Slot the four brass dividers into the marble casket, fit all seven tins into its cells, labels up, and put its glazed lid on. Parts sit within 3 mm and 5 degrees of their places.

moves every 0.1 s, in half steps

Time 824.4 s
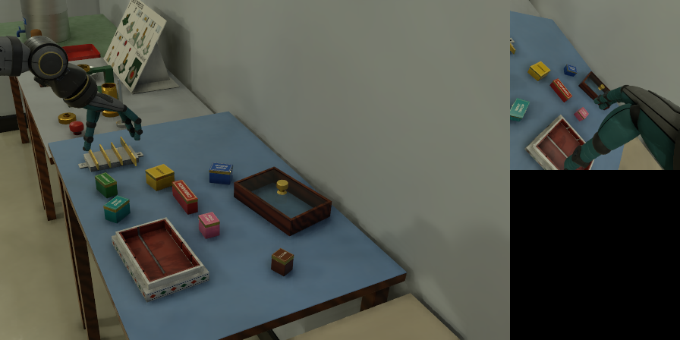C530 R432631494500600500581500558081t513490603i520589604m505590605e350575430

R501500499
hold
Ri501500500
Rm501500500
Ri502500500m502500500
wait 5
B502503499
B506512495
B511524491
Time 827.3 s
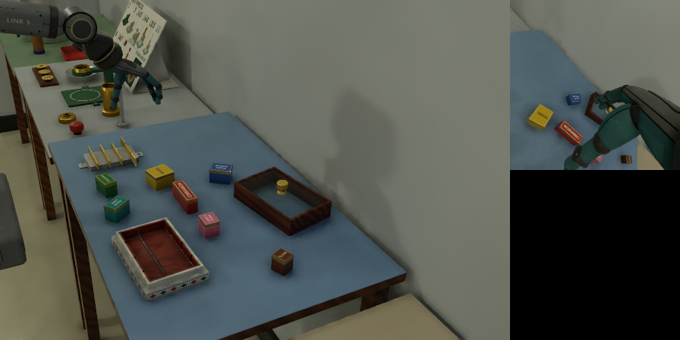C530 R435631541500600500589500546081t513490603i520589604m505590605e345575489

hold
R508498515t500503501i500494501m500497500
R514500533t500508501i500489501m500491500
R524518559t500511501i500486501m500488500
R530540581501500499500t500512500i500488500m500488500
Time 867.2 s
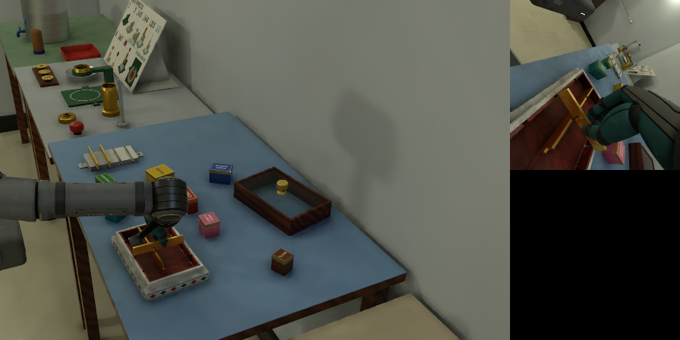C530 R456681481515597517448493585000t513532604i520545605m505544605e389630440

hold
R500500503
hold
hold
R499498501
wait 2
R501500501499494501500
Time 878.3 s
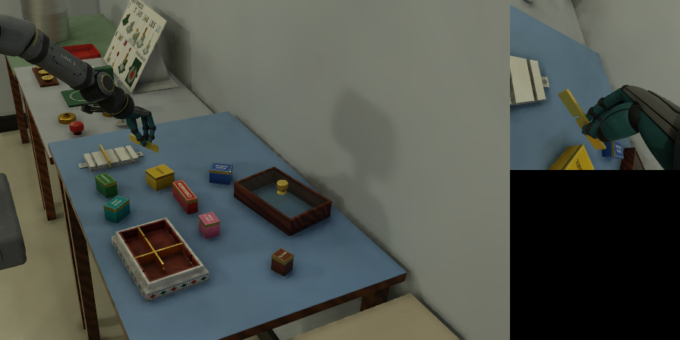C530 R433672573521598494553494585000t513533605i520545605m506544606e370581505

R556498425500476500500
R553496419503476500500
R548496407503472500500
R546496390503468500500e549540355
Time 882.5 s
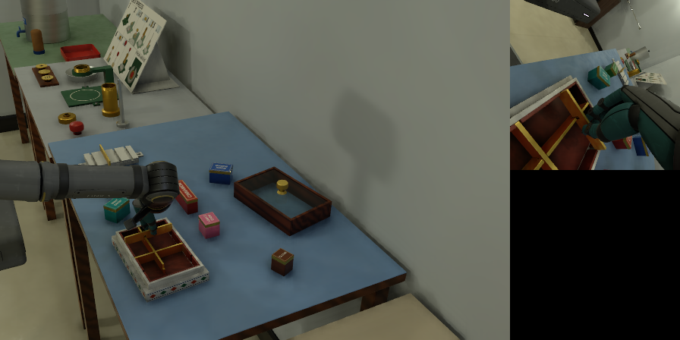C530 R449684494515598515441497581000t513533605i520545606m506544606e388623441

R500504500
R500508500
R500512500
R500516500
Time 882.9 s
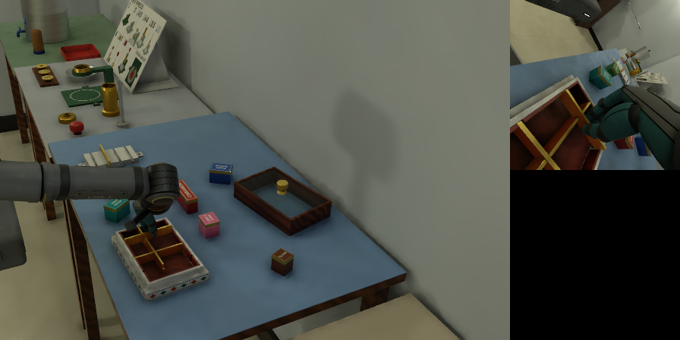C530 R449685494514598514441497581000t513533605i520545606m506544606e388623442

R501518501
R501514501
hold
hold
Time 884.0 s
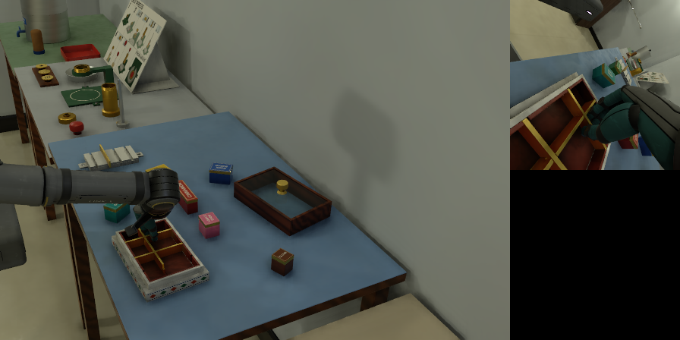C530 R449687494514598514441497581004t513530605i520548605m506546606e389624442

Rt500495499i500506500m500507499
Rt500497500i500505500
Rt500498500
Rm500501500
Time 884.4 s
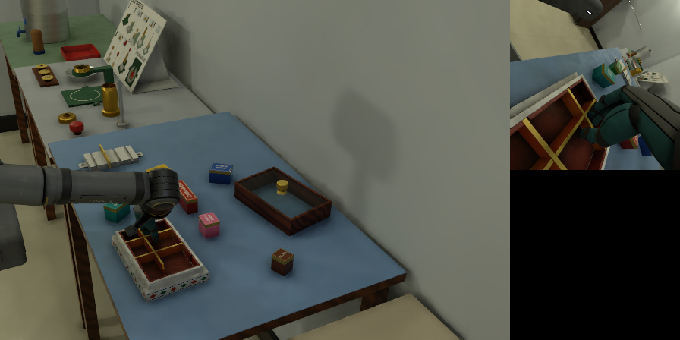C530 R449687494514598514441497581014t513526605i520553605m506552605e389624442

R500488500t500499500i500501500m500501501
R500466500
R491446519500510500500
R475436550499526501500
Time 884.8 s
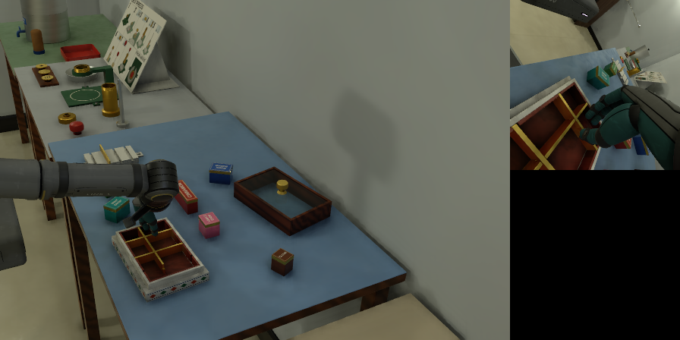C530 R448683494515598514442497582015t513526605i520553605m506553606e388622442

R456442589500544503500e459442494
R442458621498560504500e455432501
R448476642500572506500e468424521
R472490656503578506500
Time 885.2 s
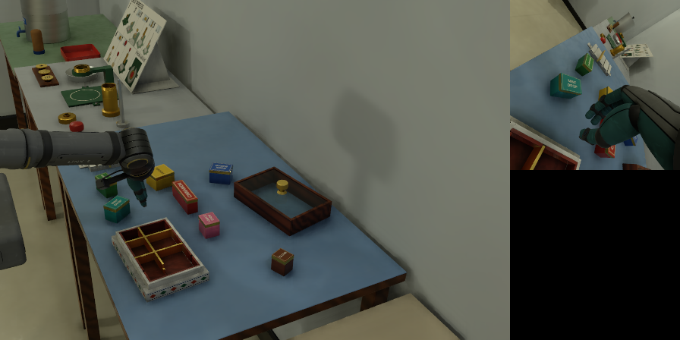C530 R440675514516598507474498597015t513525605i520553605m506553606e381611442

R495496664503578506500
R511500669504574504500
R509498673504568504500
R496500674504564502500
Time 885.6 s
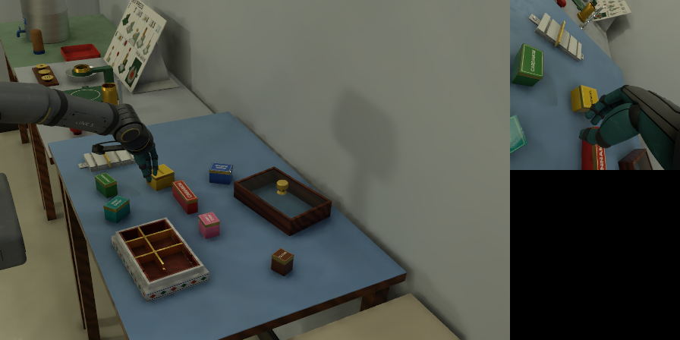C530 R441676541514599501515497599015t513525605i520553605m506553606e386597459

R481496663504558502500
R468494643504550499500
R461492623504542499500
R456492603503536497500e437462633
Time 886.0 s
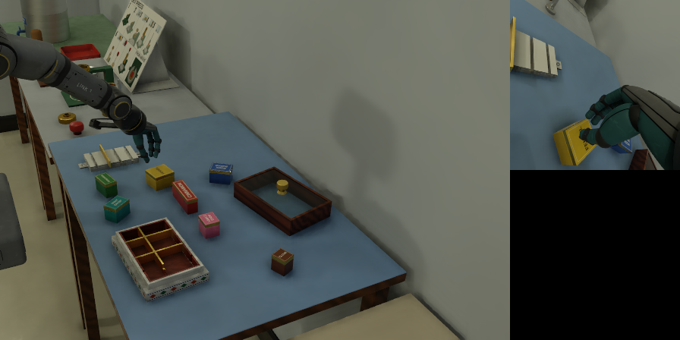C530 R436676564512599498542497591015t513525605i520553605m506553606e383585487

R452492587504532499500e431472614
R450494573504530499500e426480600
R449496566504528499500e424488589
R448496561504528499500e423494581
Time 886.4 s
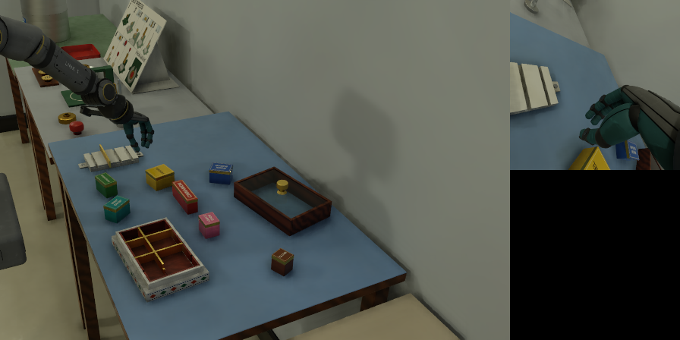C530 R428676576512599497556495582015t513525605i520553605m506553606e372582505

R441498557503530500500e417498573
R434498549503532500500e418500561
R429498546503534500500e426504549
R425502542503536500500e435506538
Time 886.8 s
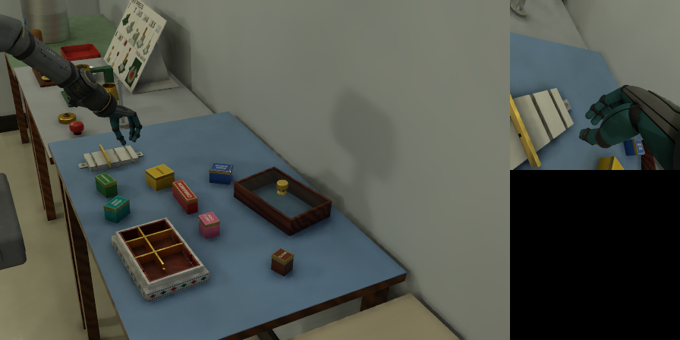C530 R417676584511599496570495571015t513525605i520553605m506553606e360582516

R412512531503544500500e435508532
R406522521504548499500e438510530
R417530513504544499500e448512532
R440534509504534499500
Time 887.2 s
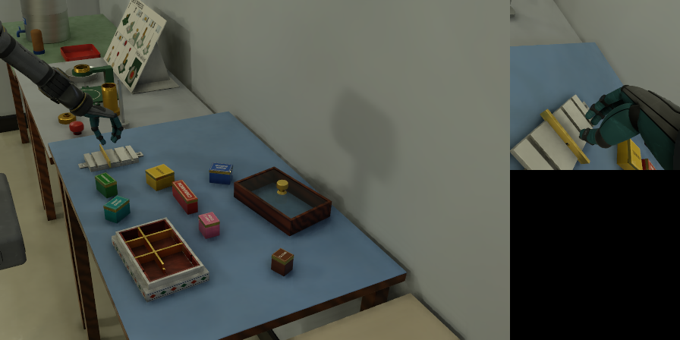C530 R403680588510599496585493552015t513525605i520553605m506553606e350583521

R467526506
R484516501500510500500
hold
hold
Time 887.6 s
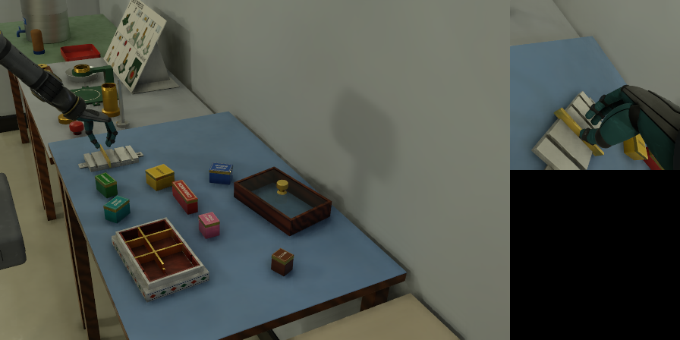C530 R400683589510599495589493546015t513525605i520553605m506553606e347585524

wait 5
R503498497
hold
hold
hold
R501502499
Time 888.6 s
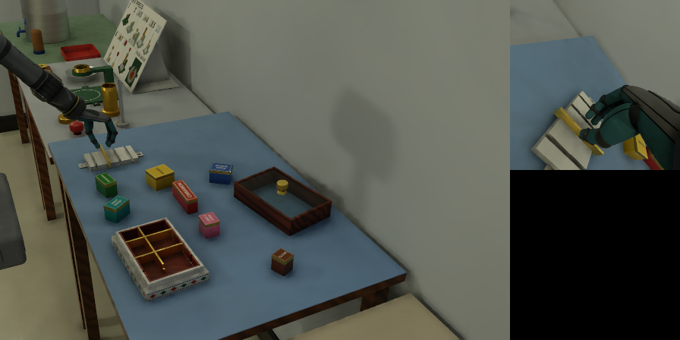C530 R400683588510599495588493546015t513525605i520553605m506553606e347585524

R501512499
R501522499
R501530499
R501530499t500504500i500497500m499496500
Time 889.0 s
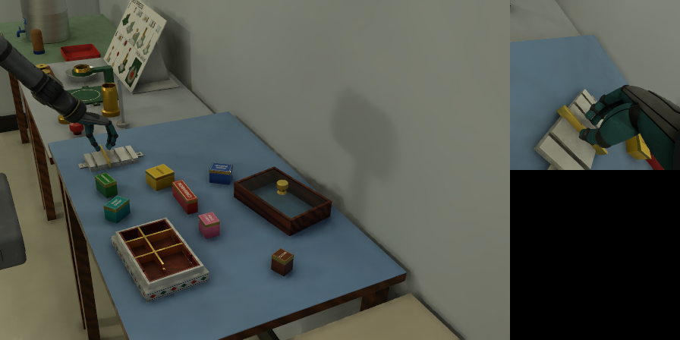C530 R400686588510599495589493546015t513525605i520553605m506553606e347586526

R503524500t500506500i500495500m499494500
Rt500506500i500495500m500494500
Rt500506500i500494500m500494500
R501502499t500506500i500494500m500494500
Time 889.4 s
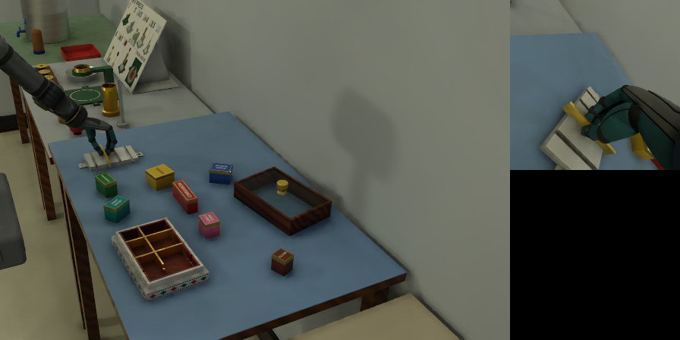C530 R400689589510599495589493546003t513531605i520548606m505547606e346587529

Ri500494499m500495499
Rt500505498i500498499m500497498
Rt501509496i499498498m500496497
Rt501514494i499496498m499494496
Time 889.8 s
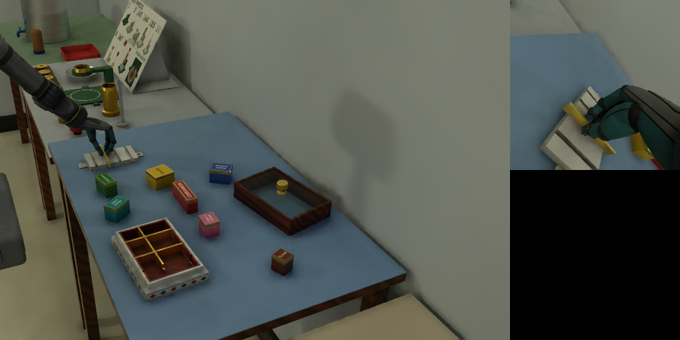C530 R400689588510599495589493546000t513532605i520546605m506545606e346588529

hold
Ri499495498
Rt501512496
hold
R501488499
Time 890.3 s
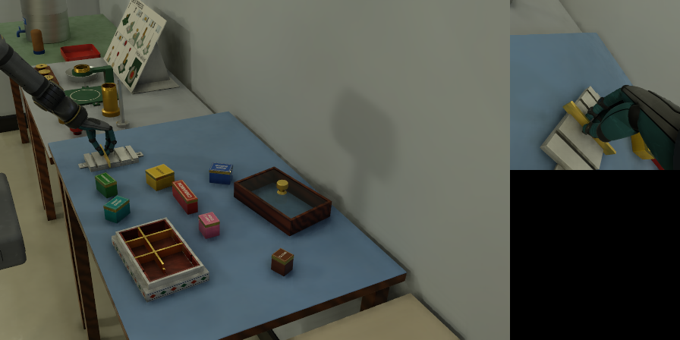C530 R400689588510599495588493546000t513534605i520546605m505545606e346588529

R501468499
R516446488500508500500
R542434472500520500500
R569434451500534500500
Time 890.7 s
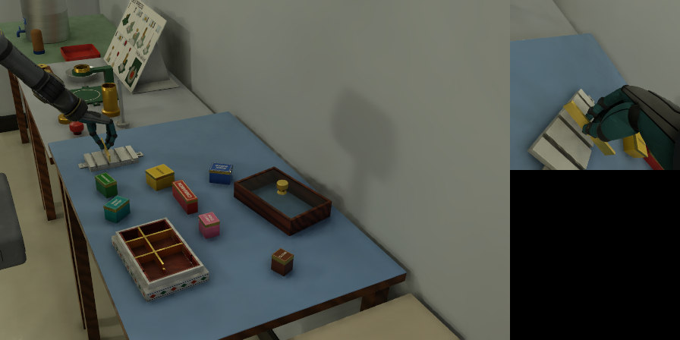C530 R402682587510599495590493543000t513534605i520546605m505545606e348585524

R589444432501544501500
R600456417501548501500
R603466406500550500500
R602476398499548501500
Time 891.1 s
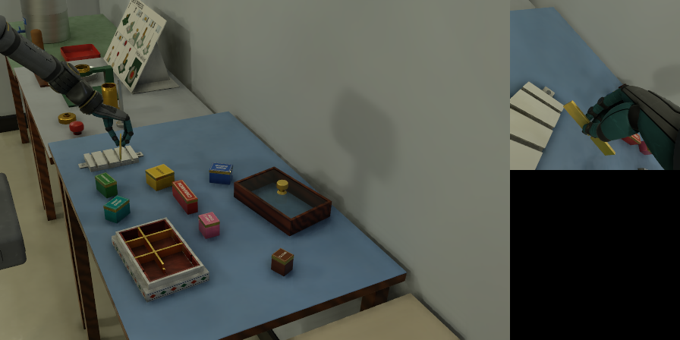C530 R417674575508599493598493519000t513534605i520546605m505545606e352582519

R598482394500546500500
R596488388500546500500
R590494385499544499500
R585496382499542499500
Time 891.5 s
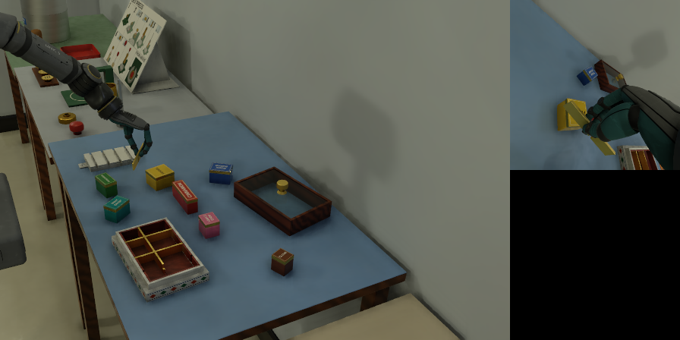C530 R433672557506599491600494492000t513534605i520546605m505545606e356581517

R581498378499542499500
R572498374500540500500
R567500371500540500500
R560500367500540500500
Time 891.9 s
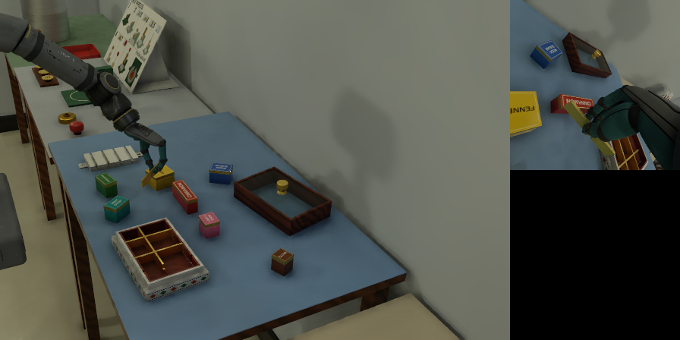C530 R445672537504599490595494470000t513534605i520546605m505545606e361582516

R553500365500540500500
R544500362500542500500
R537500360499542501500
R530500358499542501500
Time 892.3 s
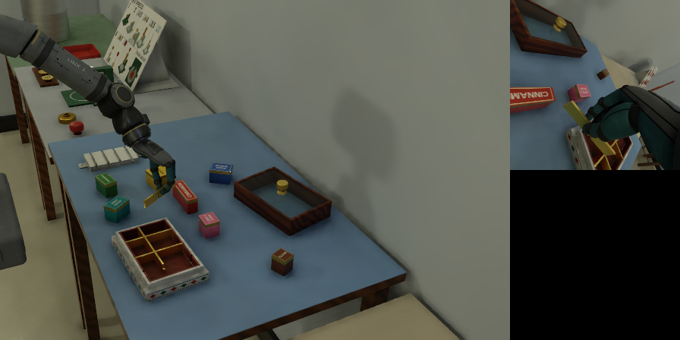C530 R452672517501599490587494451000t513534605i520546605m505545606e365582514

R523500357499542499500
R521502357499544499500
R523504357499546499500
R532512366500544500500
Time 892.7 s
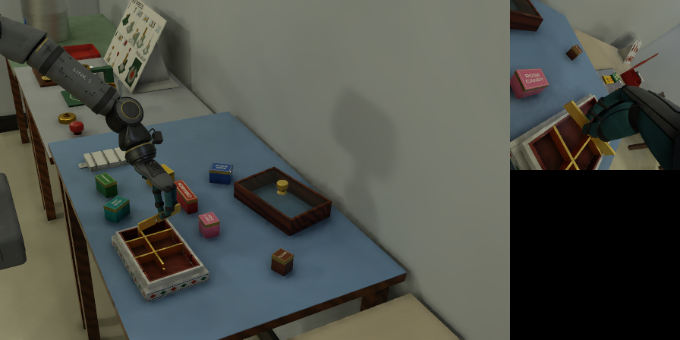C530 R456673491498599489570493429000t513534605i520546605m505545606e371584512

R542524377500542500500
R540536401500534500500
R533546432500524500500
R519542461500514500500
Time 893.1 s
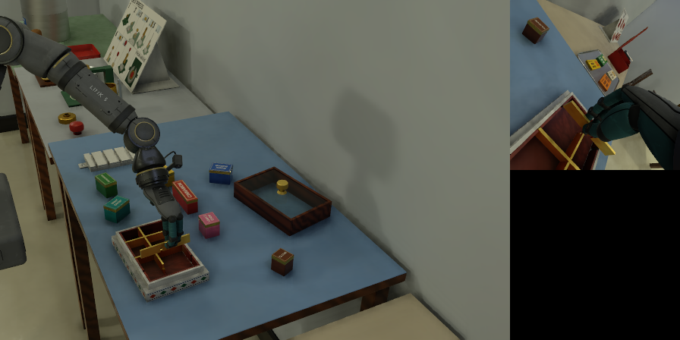C530 R462678473496599490554494416000t513534605i520546605m505545606e382590512

R509528481
hold
hold
hold
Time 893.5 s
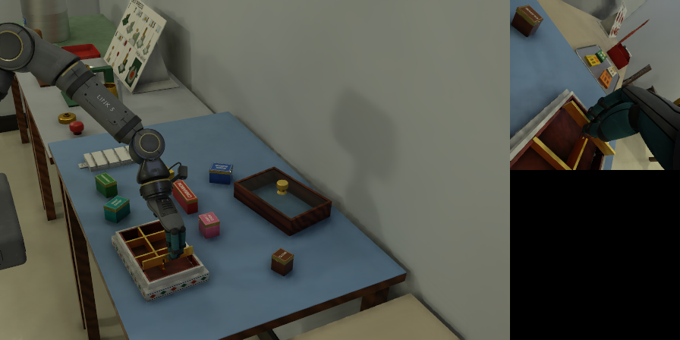C530 R463681471496599490552494415000t513534605i520546605m505545606e386592513

hold
R501502501500498503500
R501504501500494506500
R500508500
R500508500
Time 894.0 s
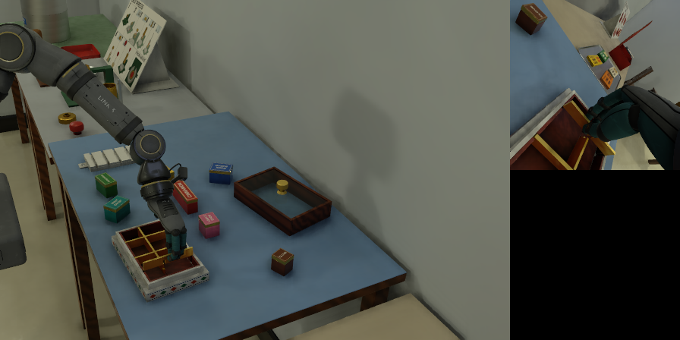C530 R463682471494599490554495416000t513534605i520546605m505545606e386593512

R500512500
R500512500
hold
hold
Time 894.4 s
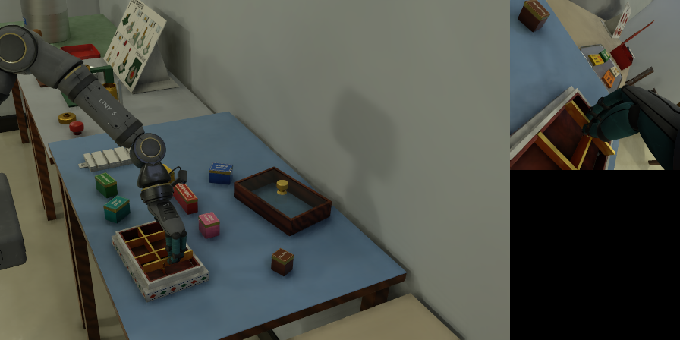C530 R463684471494599490554495416000t513534605i520546605m505545606e387593513

hold
R501500499
hold
hold
R500506500
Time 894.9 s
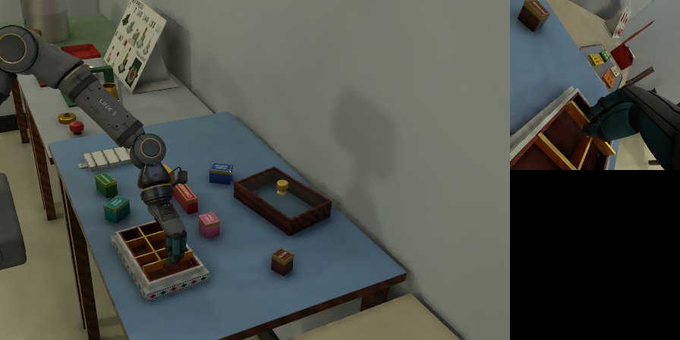C530 R463684471494599490554495416000t513534605i520546605m505545606e387594513

R500512500
R500518500
R500520500
R500514500
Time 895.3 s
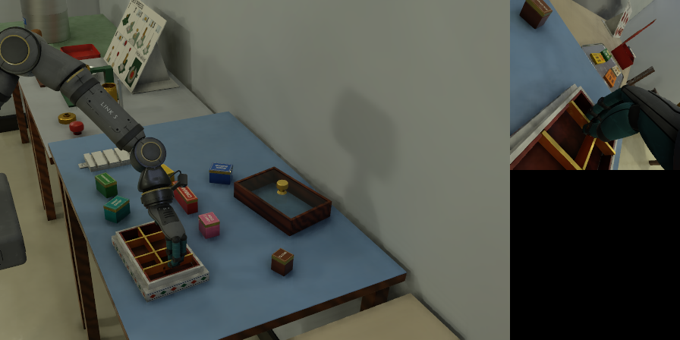C530 R463686471494599490554495416000t513534605i520546605m505545606e388595513

hold
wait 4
R500502500
hold
hold
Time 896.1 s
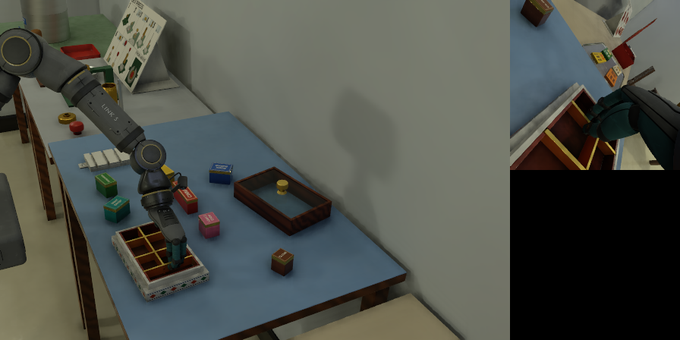C530 R463687471494599490554495416000t513534605i520546605m505545606e389595514

Rt501506498i499497499m500497499
Rt500499500i500499500m500499500
Ri500501500m500501500
Rt500499500i500502500m500502500
Rt500498500i500503500m500503500
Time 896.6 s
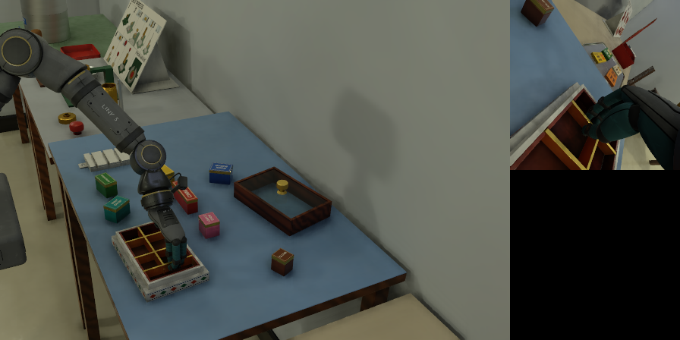C530 R463688471494599490554495416003t513532605i520548605m505547606e389595514

Rt500497500i500503500m500503500
Rt500495500i500505500m500505500
Ri500503500
Rm500502499
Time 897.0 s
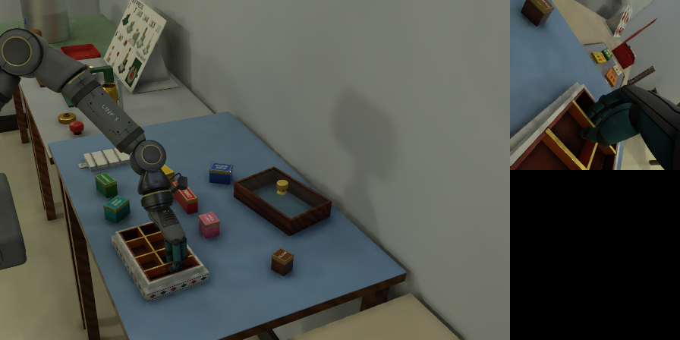C530 R463688471494599490554495416011t513528605i520552605m505552606e389595514

hold
R500488500t500496500i500504500m500504500
R500466500t500490500i500509500m500510500
R491446514501508499500t500486500i500514500m500514500
R470434538503524497500t500483500i500517500m500517500
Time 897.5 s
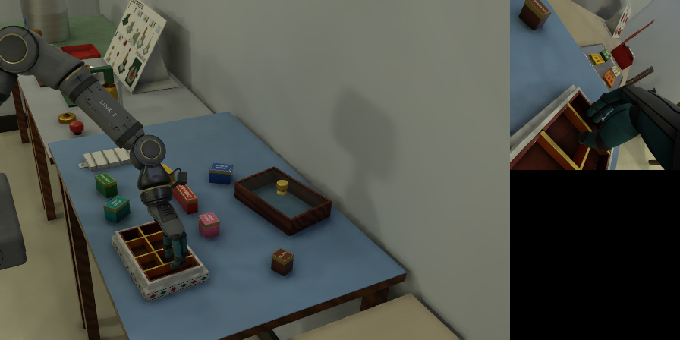C530 R462684472494599490553495415029t513518605i520560605m505561605e387593513

R443442571503542497500t500482499i500518500m500517500
R421458600504558496500m500512500
R404476620504570496500
R397488630506576495500t500497500
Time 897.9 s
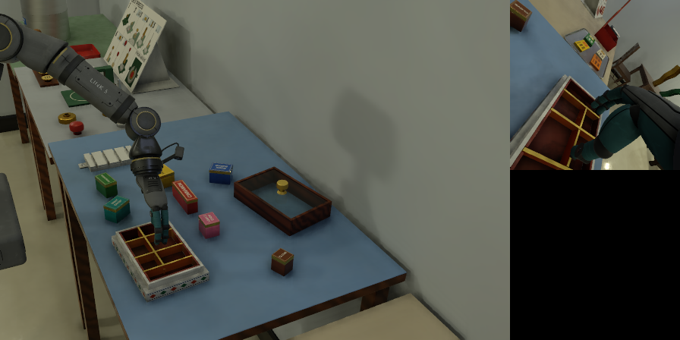C530 R452676486495600495528496404063t512502604i520578605m505577605e377589517

R392494634506580495500
R392496634505580493500
R397502627503576494500
R406510616502570496500
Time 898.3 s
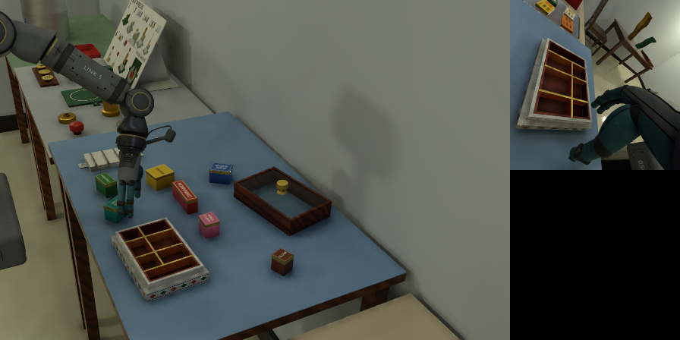C530 R435675508498600499484499401065t512500604i520578605m505578605e370589523

R422522596500558497500
R443532571501542499500
R464532544500526500500
R482520522
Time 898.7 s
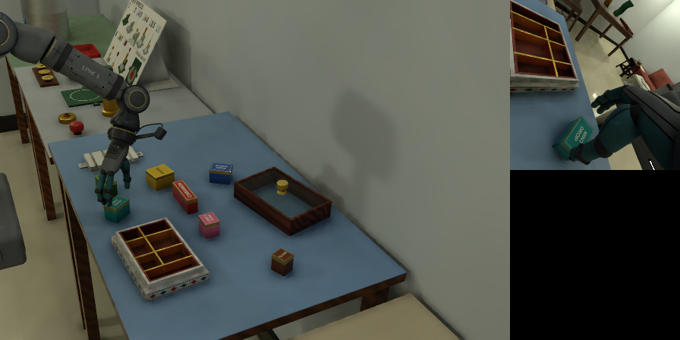C530 R424679521500600500458500409065t512500604i520578605m505578605e369591528

R492510510
hold
hold
hold
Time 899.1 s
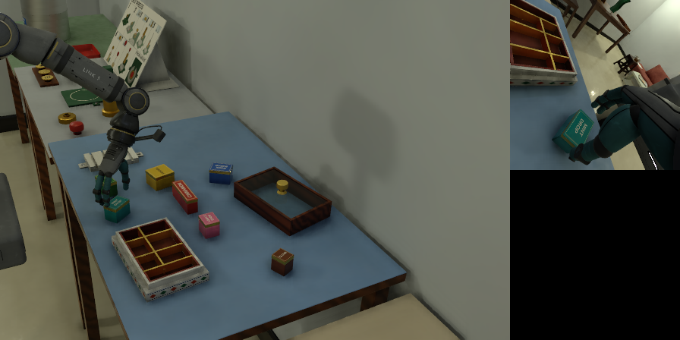C530 R423680522500600500456500410065t512500604i520578605m505578605e369592528

R501512499
R501526499t500503500i500497500m500497500
R501536499t500505500i500495500m500495500
R501538499t500505500m500495500
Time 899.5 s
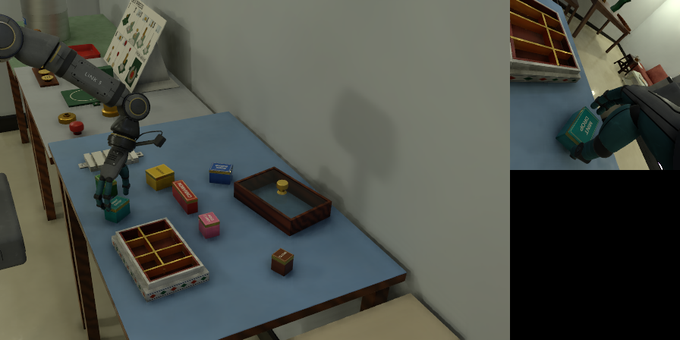C530 R423684522500600500456499410058t512504604i520575605m505575605e370593530

R501528499501500499500t500505500i500495500m500495500
Rt500505500i500495500m500495500
Rt500505500i500495500m500495500
Rt500504500i500495500m500495500
Rt500502500i500499500m500499500
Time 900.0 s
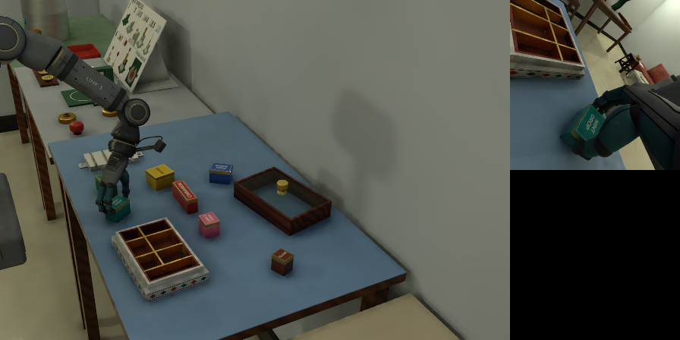C530 R423687522500600500456500410049t513508604i520570605m505570605e371595531

Rt501508500i499497500m500497499
Rt501514499i499495500m500495499
Rt501515499i499494500m500494499
Rt501515498i500493499m500493498
Ri500492499
Rt500514498m500493499
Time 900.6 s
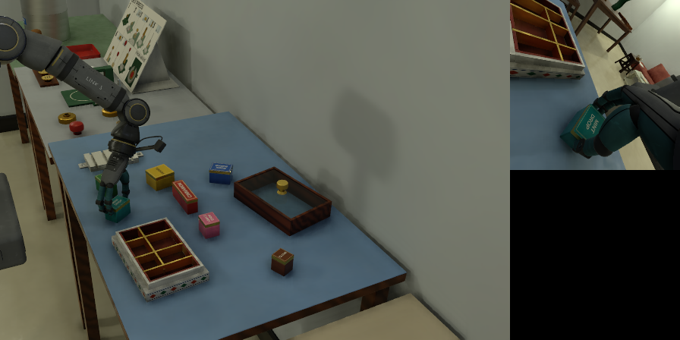C530 R423687522500600500456500410047t513509604i520569605m506569605e371595531

hold
hold
R503480494500498500500
R506460489500492500500
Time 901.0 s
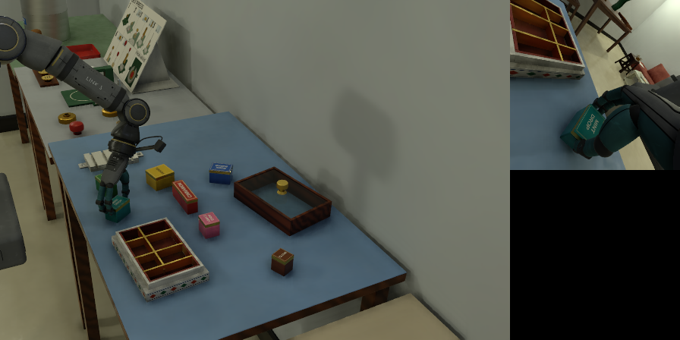C530 R423687522500600500456500410047t512509604i521569605m506569605e371595531

R514438471500480500500
R526426452500464500500
R539424427500448500500
R549430412500436500500
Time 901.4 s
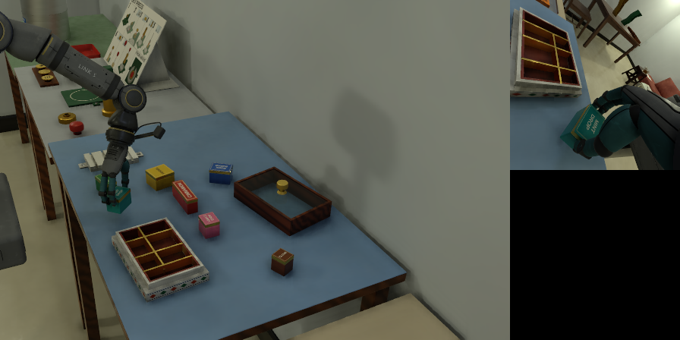C530 R427676516501600501472501404047t512509604i521569605m506569605e367588524

R558448404500430500500
R568466403499428499500
R581480405499426499500
R588488406499426499500
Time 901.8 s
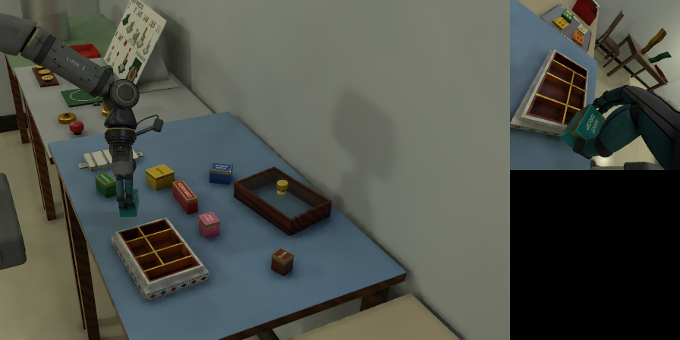C530 R437669500500600501512501401047t512509604i521569605m506569605e365582514

R568498408499432499500
R539506415499442499500
R509518432499456499500
R492526450500470500500t502514499
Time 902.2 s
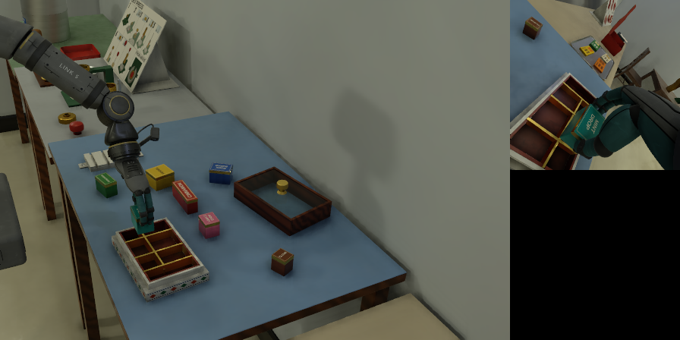C530 R445669486500600501545501411047t512509604i521569605m506569605e365580507

R490524471500482500500
hold
hold
hold
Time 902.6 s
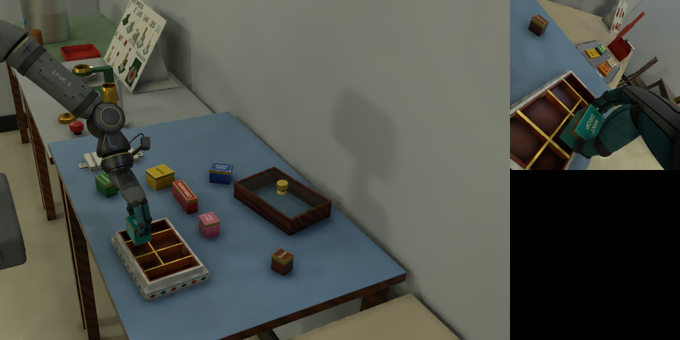C530 R444672483500600501552501414047t513509605i521569605m506569605e365579505

hold
R501512499
R503524497499500501500
R503530497
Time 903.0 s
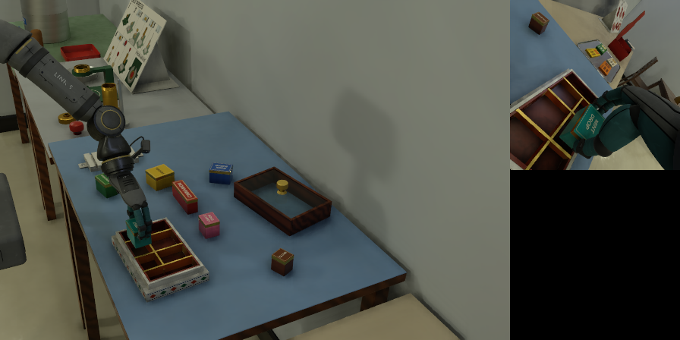C530 R444675482500600500552500414047t513509605i521569605m506569605e366580506

R503528497
R501524499
R500522500
R500522500
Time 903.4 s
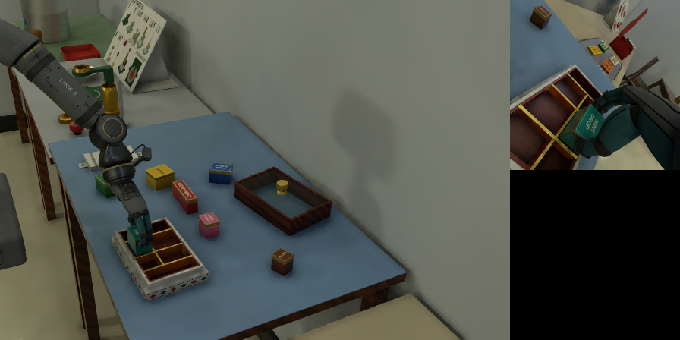C530 R444679482499600500552500414047t513509605i521569605m506569605e368582509

R500524500
R501524499
R501524499
hold
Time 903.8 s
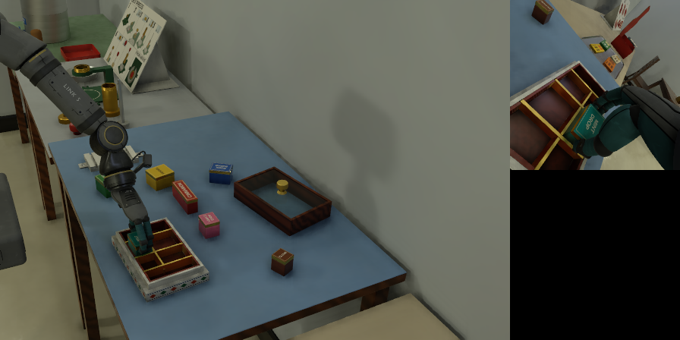C530 R444683482499600500552500414047t513509605i521569605m506569605e371583512

R500508500
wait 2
Rt500507500i499497500m500496500
Rt500499500i500499500m500499500
Ri500501500m500501500
Rt500499500i500502500m500502500
Rt500499500i500503500m500503500
Rt500498500i500503500m500503500
